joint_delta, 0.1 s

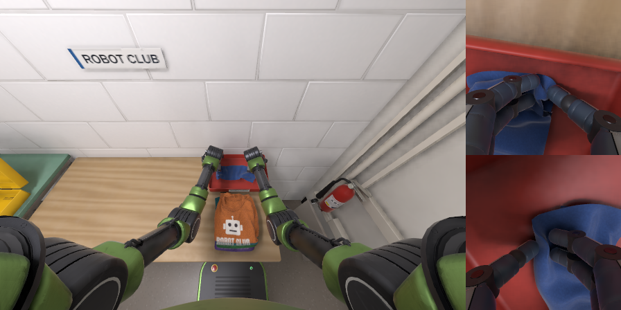R joints -14 21 73 -21 -59 -147, 649 -115 23, 0 0 -100, -97 24 0, 10, tips 0 -13 146, 12 14 146, -12 14 147. L joints -14 22 72 -14 -56 -158, 656 96 26, 0 0 -100, 100 7 0, 10, tips 0 13 146, 12 -12 147, -12 -15 146. Torso joints 657. Base. Head 0 52. Camera 108 0 856, 61 0 -79, 0 -100 0

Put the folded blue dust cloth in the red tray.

R498495504498500503490t500505500i500495500m500494500 L498493507498499502491t500495500i500505500m500505500 B500500500 E500500
